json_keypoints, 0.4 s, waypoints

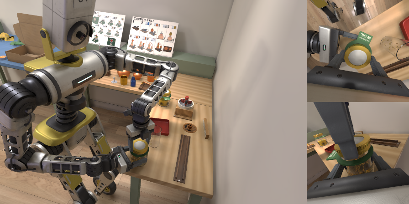R 347 46 46, 50 85 -17, 86 -51 0, 79. L 344 45 103, 0 1 -100, 47 88 0, 73. Base. Camera 616 -461 735, -34 75 -57, 88 46 9
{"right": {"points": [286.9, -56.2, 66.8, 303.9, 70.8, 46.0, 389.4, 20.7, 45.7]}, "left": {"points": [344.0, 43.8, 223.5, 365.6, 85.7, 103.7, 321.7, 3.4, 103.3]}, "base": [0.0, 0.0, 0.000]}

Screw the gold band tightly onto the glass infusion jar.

{"right": {"points": [287.8, -55.3, 67.1, 306.0, 69.8, 46.2, 384.4, 26.1, 45.6]}, "left": {"points": [343.9, 43.0, 223.4, 371.1, 74.7, 103.4, 315.6, 12.5, 103.4]}, "base": [-0.2, 0.0, 0.000]}
